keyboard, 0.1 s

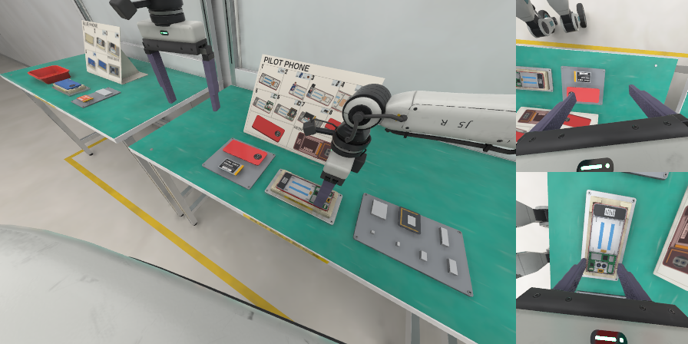R 188 409 280, 1 100 1, 51 -1 86, 75. L -178 229 454, 0 100 0, -95 0 31, 128. Base. Camera 464, 0 76 65, 100 0 0

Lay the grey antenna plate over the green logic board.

R> d7 r4 s2 z9
